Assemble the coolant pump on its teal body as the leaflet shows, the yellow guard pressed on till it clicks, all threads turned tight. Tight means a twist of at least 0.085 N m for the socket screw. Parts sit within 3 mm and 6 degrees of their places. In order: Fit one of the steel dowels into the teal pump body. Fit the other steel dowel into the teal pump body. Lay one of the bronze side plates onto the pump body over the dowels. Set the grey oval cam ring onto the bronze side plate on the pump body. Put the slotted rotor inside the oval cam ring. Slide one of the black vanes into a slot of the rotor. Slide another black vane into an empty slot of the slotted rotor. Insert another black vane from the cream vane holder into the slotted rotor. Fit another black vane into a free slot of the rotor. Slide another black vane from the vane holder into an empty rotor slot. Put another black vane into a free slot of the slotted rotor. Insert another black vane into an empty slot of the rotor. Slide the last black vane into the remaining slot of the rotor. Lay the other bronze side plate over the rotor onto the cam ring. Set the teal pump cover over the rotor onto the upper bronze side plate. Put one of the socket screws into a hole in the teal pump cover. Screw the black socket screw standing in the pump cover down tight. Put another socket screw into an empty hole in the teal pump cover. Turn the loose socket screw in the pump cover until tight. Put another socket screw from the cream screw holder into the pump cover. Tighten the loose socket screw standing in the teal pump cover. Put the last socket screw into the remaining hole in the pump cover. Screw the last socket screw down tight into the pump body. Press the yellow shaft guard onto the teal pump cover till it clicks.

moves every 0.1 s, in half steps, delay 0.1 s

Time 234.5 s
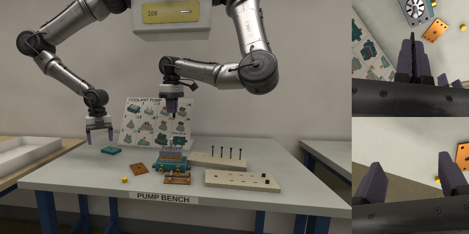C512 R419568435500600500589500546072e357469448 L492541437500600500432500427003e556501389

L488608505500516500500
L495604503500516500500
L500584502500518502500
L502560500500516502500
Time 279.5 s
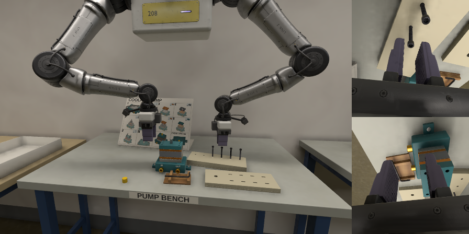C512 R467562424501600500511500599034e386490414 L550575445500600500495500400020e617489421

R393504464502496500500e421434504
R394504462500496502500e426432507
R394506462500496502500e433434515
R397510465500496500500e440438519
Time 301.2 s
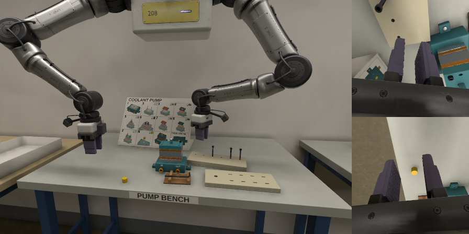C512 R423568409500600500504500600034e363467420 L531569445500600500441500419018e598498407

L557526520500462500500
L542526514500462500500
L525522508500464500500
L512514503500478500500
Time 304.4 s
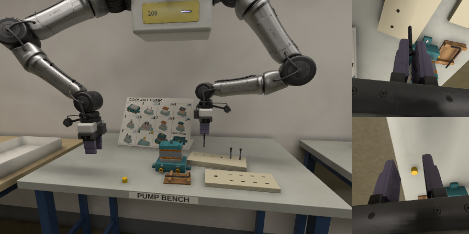C512 R423568409500600500504500600034e363467420 L526560443500600500502500400009e602499417

L429460477500462500500
L429460477498462500500
L427462477498462500500
L429462477500462500500
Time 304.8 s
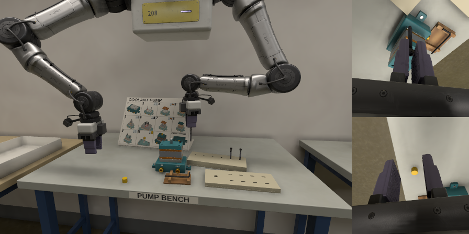C512 R423568409500600500504500600034e363467420 L511551439500600500531500405009e590506420

L430462475500462500500e434528511
L428464475500462500500e428526510
L424472474500462500500e423524514
L426486476500462500500e426520519
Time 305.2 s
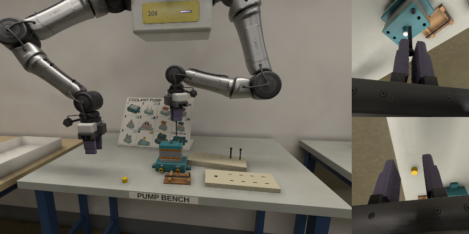C512 R423568409500600500504500600034e363467420 L495544433500600501556500417009e575511423

L437510479498462500500e439514523
L450532484498462500500e459510525
L472540489500462502500
L490536498500464502500
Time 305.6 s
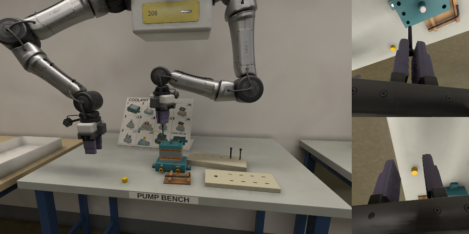C512 R423568409500600500504500600034e363467420 L484548430500600500578500437009e565514429

L500520500500478500500
L500506500500492500500
hold
hold
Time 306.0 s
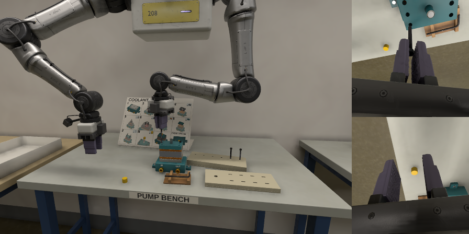C512 R423568409500600500504500600034e363467420 L484551429500600500584500445009e565514431

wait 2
L500504500
L500508502500500498500
L500512502
L500514500
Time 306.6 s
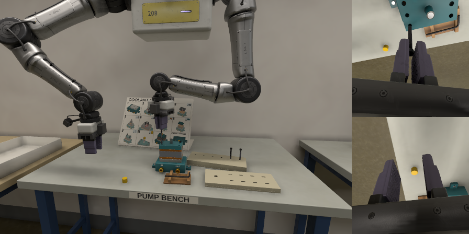C512 R423568409500600500504500600034e363467420 L484552430501600501584499445009e565514432

L500520500
L500524500
L500524500
L500522500
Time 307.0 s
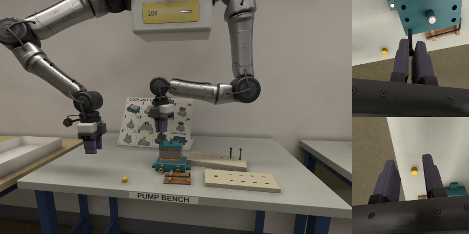C512 R423568409500600500504500600034e363467420 L484557430501600501584499445009e565514432

L500524500
L500528500
L500528498
L500526498
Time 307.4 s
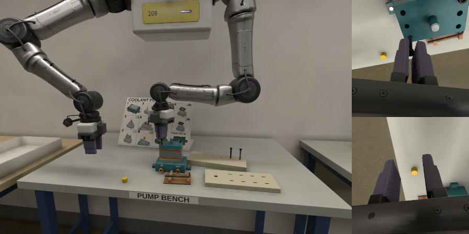C512 R423568409500600500504500600034e363467420 L484562430501600501584499445009e565514432

L500522500
L500520502
L500514502
L500510500
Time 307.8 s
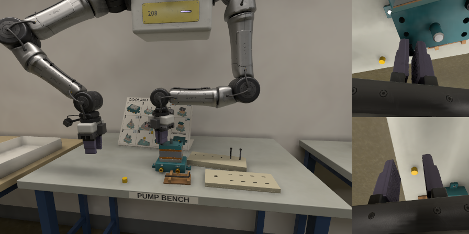C512 R423568409500600500504500600034e363467420 L484567430501600500584499445009e565514433

Le500500492
hold
hold
hold
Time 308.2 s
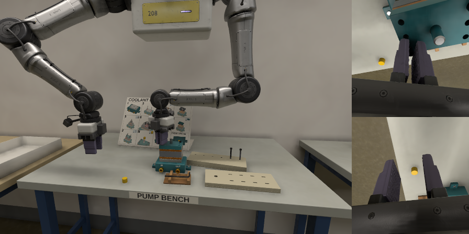C512 R423568409500600500504500600034e363467420 L484568430501600500584499445009e565514432

L500502502500546500500
L500502502500592500500
L500502502502612500500
L500502502502612500500e486482410
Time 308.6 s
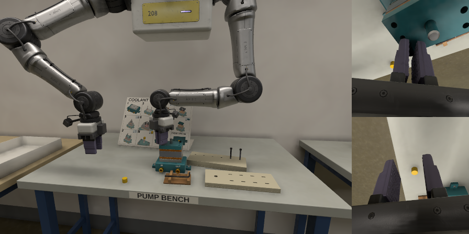C512 R423568409500600500504500600034e363467420 L484568429501600500553499415009e564513421

L500502502502612500500
L500502502502612500500
L500502502502612500500
L500502502502606499510
